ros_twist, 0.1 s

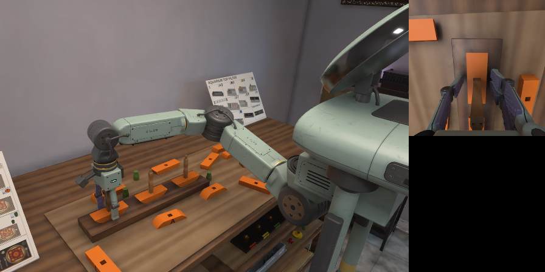R 668 344 64, 0 0 -100, 100 -3 0, 56. Base. Camera -35 686 654, 63 -66 -41, -71 -71 6

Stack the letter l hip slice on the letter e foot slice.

twist: {linear: {x: 0.000, y: 0.000, z: 0.000}, angular: {x: 0.00, y: 0.00, z: 0.00}}
gripper: {position: 0.058}
cmd_vel: {linear: {x: 0.000, y: 0.000}, angular: {z: 0.00}}
